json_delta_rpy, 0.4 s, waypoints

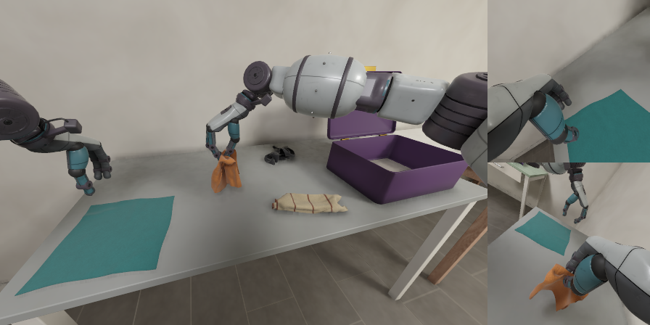R 806 -109 959, 0 1 -100, 19 98 1, 0, tips 22 51 151, 29 71 154, 7 69 153. L 791 258 934, 1 0 -100, -100 6 -1, 56, tips 21 -20 153, 30 -96 155, 5 -96 155. Base. Head -16 28. Camera 279 -25 1209, 85 -24 -47, -28 -96 0

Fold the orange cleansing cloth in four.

{"right": {"position": {"x": -10.4, "y": -4.6, "z": 6.1}, "rotation": {"roll": -0.2, "pitch": -0.1, "yaw": -14.9}, "thumb": {"thumb_x": 2.3, "thumb_y": 19.1, "thumb_z": -8.0}, "index": {"index_x": -0.3, "index_y": -14.9, "index_z": -6.0}, "middle": {"middle_x": 0.2, "middle_y": -6.3, "middle_z": -2.9}}, "left": {"position": {"x": 0.2, "y": 0.1, "z": -0.2}, "thumb": {"thumb_x": 0.1, "thumb_y": 0.2, "thumb_z": 0.0}, "index": {"index_x": 0.0, "index_y": -0.1, "index_z": 0.0}, "middle": {"middle_x": 0.0, "middle_y": -0.1, "middle_z": 0.0}}, "base": {"forward": 0.2, "left": 0.0, "turn_left": 0.0}}
